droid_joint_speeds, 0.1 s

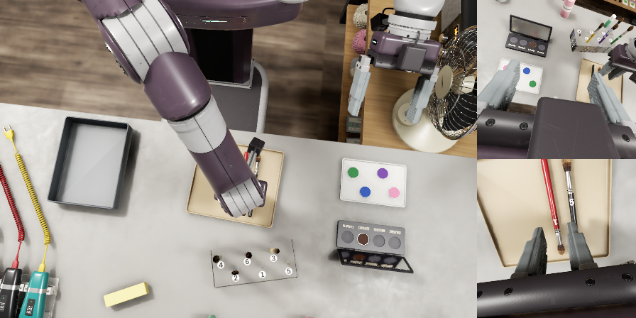R joints -42 66 30 43 9 49 38, 399 150 61, -17 0 -99, 3 100 -1, 30. L joints 81 8 40 132 -84 -53 7, 268 376 275, 79 -4 -61, 3 -99 11, 94. Torso joints 822. Camera 521 159 913, -21 -3 -98, -12 99 0

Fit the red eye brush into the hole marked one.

[0.04, 0.33, -0.15, -0.22, -0.01, 0.04, -0.03, 0.80, 0.01, 0.00, 0.00, 0.00, -0.01, 0.00, 0.00, 0.00, 0.000]
